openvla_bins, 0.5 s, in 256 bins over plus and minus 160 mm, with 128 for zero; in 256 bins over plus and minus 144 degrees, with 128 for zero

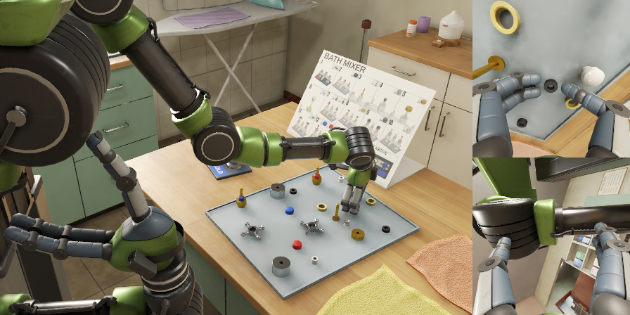R -191 35 518, -72 -56 -41, -69 64 33, 126, tips 0 -75 146, 12 74 147, -12 74 147. L 319 131 1295, 0 85 53, 52 -45 73, 27, tips 0 23 130, 12 -22 130, -12 -22 130. Base. Camera 1666, 0 -85 -53

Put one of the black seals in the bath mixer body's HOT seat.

128 128 128 128 128 128 255 128 128 128 128 128 128 128 128 128 128 130 130 128 128 128 57 128 128 128 128 128 128 128 128 128 128 128 128
